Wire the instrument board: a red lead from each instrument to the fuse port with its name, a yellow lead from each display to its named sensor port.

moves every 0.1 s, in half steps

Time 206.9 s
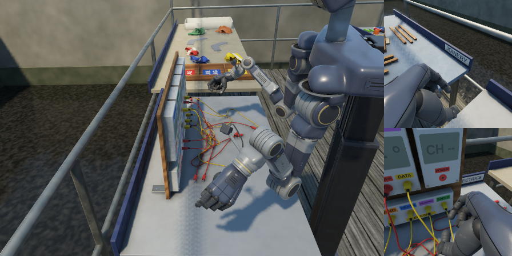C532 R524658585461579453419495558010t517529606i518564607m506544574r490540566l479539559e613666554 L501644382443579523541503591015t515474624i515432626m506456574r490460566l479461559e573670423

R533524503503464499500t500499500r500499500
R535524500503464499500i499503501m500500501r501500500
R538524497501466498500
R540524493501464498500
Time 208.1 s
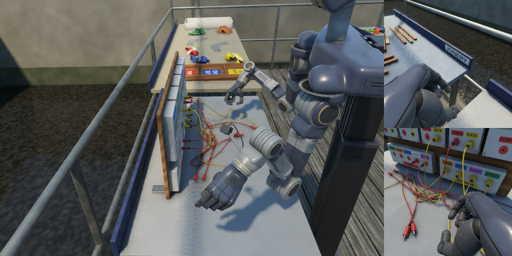C532 R553676580507582444402496481011t517528606i517566608m506544574r491540566l479539560e619663561 L501644382443579523541503591015t515474624i515432626m506456574r490460566l479461559e574670423

R543526492502464501500e522484525
R542528494502464501500e520484524
R540530493503464499500e520484524
R541534491503464499500e522484520
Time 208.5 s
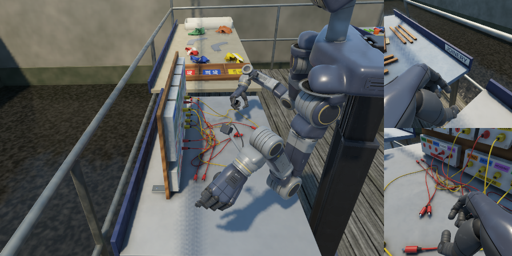C532 R562683579522583449411496455011t517528606i517566608m506544574r491540566l479539560e624659566 L501644382443579523541503591015t515474624i515432626m506456574r490460566l479461559e574670423

R543540486502468501500e527486514
R541546481502474501500e532488507
R533544479500484500500e529494497
R521536481e518504488
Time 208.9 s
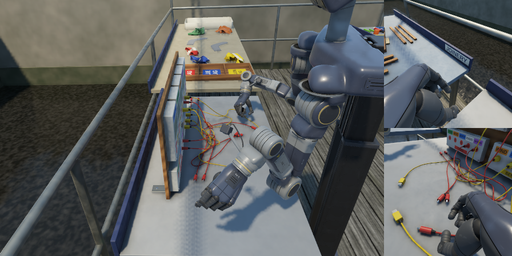C532 R571692576531584455421497439011t517528606i517566608m506544574r491540566l479539560e630657568 L501644382443579523541504591015t515474624i515432626m506456574r490460566l479461559e574670423

R510520487
hold
hold
hold
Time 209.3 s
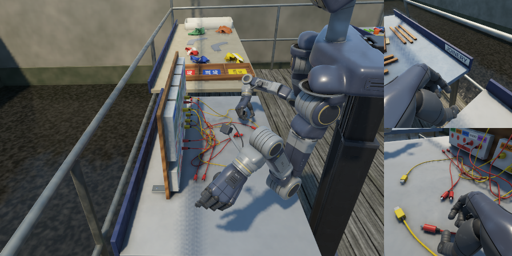C532 R572695574531584455421497439011t517528606i517566608m506544574r491540566l479539560e631658566 L500644382443579523541503591015t515474624i515432626m506456574r490460566l479461559e573670423

R512514481502492501500
R523530466502486501500
R523538466500488500500
R517538477500492500500
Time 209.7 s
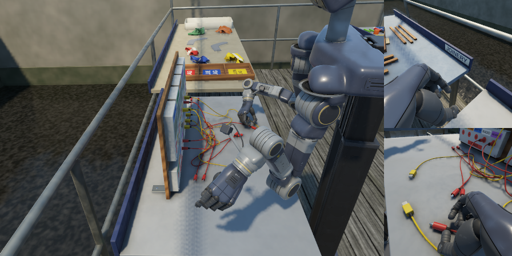C532 R576702569535584458426497433011t517528606i517566608m506544574r491540566l479539560e633660562 L501644382443579523541503591015t515474624i515432626m506456574r490460566l479461559e573670423

R510534487
R507526494
R503514497
hold
